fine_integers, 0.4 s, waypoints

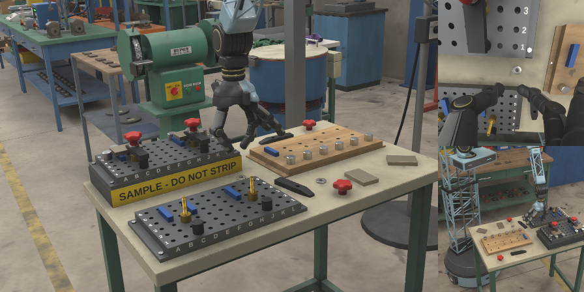R 736 188 109, 1 0 -100, -36 -93 0, 24, tips 0 -25 176, 30 123 158, 0 22 178, -30 124 157. Camera -29 1169 570, 60 -72 -35, -78 -63 -6
73636,18843,10937,-30849,5828,-190,2353,0,-2480,17612,3034,12326,15836,0,2203,17786,-3034,12436,15657

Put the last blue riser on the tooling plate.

73985,4863,8847,-30883,5867,-157,2387,0,-2526,17583,3034,12506,15709,0,2240,17797,-3034,12444,15647
